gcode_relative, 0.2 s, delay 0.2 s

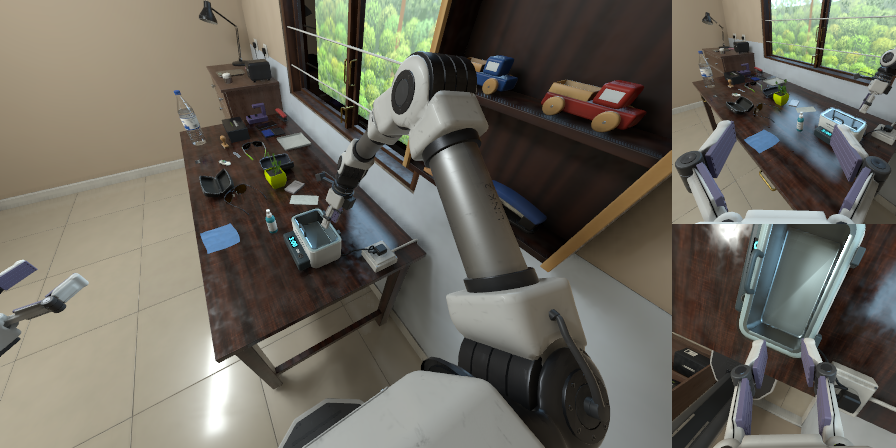R 618 -283 187, 11 27 -96, 37 -90 -21, 38. L 536 275 407, 75 -65 -7, -66 -75 -2, 96. Camera 126 -37 741, 61 -33 -72, -47 -88 0

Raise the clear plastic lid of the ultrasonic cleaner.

T1 G91 G1 X13.7 Y18.1 Z3.5 A2.8 B0.1 C-7.0 S34.4
